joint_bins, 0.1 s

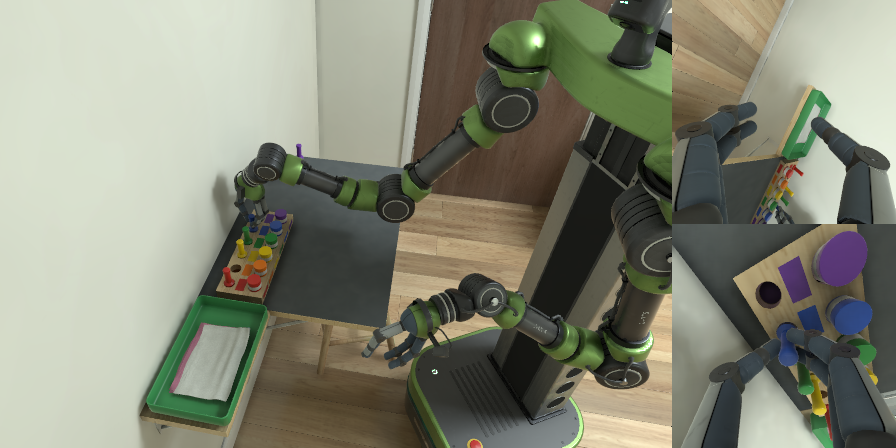R joints 23 30 84 -15 -75 -152, 653 -478 67, 9 3 -100, -64 77 -3, 5, tips 0 -10 145, 12 11 146, -12 13 147. L joints -28 -17 139 -41 -46 -146, 499 110 162, 71 0 -71, 71 0 71, 60, tips 0 39 145, 12 -38 146, -12 -38 147. Torso joints 506. Base. Camera 764 595 1045, -24 -68 -69, -95 33 0

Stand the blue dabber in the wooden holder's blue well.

128 128 128 128 128 128 0 128 126 129 128 130 128 128 131 129 128 128 128 128 128 128 121 128 128 128 128 128 128 128 128 128 128 128 128 128
